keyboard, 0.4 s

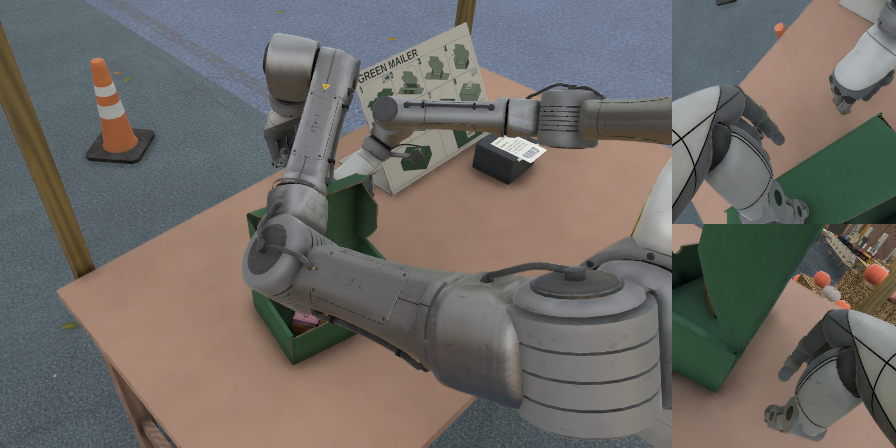R 28 865 969, -7 98 -16, -85 -15 -51, 17, tips 15 28 134, 17 74 135, 7 47 80, -11 44 71. L -57 669 863, 23 89 -39, 46 -45 -76, 44, tips 12 -10 134, 16 -92 136, 6 -47 80, -11 -43 71. Base. Camera 938, 0 67 74, 100 0 0

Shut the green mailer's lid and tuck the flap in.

R> x1 L> d13 f24 s21 k2 l1 x1
